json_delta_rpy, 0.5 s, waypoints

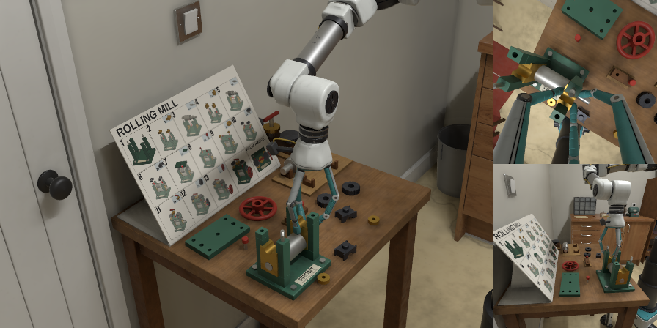R 458 -19 94, 5 10 -99, -38 -92 -11, 28, tips 0 -32 204, 14 5 199, -14 5 199. Base. Camera 198 1083 972, 28 -79 -54, -95 -30 -6

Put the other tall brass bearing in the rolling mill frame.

{"arm": {"position": {"x": -0.4, "y": -0.5, "z": -0.6}, "rotation": {"roll": 0.1, "pitch": 0.0, "yaw": 0.0}, "grip": 0.28, "thumb": {"thumb_x": 0.0, "thumb_y": -20.8, "thumb_z": -1.8}, "index": {"index_x": 4.9, "index_y": 3.4, "index_z": -0.1}, "middle": {"middle_x": -4.8, "middle_y": 3.4, "middle_z": -0.1}}, "base": {"forward": -0.1, "left": 0.1, "turn_left": 0.0}}
